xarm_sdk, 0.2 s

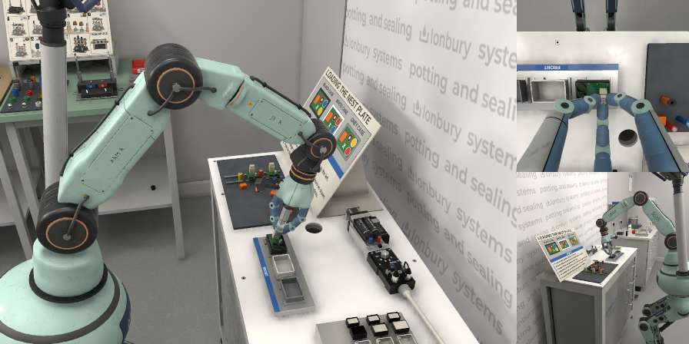R 431 34 62, -29 2 -96, 49 86 -13, 5, tips 0 -11 146, 11 6 147, -7 4 146. Base. Camera 185 -920 845, 17 83 -53, 98 -20 0
arm.set_servo_cartesian([430.7, 34.2, 61.7, -172.2, -15.1, 148.4])
arm.set_gripper_position(29)
arm.move_thumb(0.0, -11.0, 146.4)
arm.move_index(10.9, 6.4, 146.7)
arm.move_middle(-6.8, 3.5, 146.0)
base.move(0.0, 0.0, 0.0)

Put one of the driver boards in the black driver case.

arm.set_servo_cartesian([426.4, 34.1, 61.3, -175.2, -10.1, 149.1])
arm.set_gripper_position(0)
arm.move_thumb(0.0, -5.2, 143.5)
arm.move_index(4.5, 0.3, 142.6)
arm.move_middle(-3.7, 1.9, 144.2)
base.move(-0.1, 0.2, 0.0)
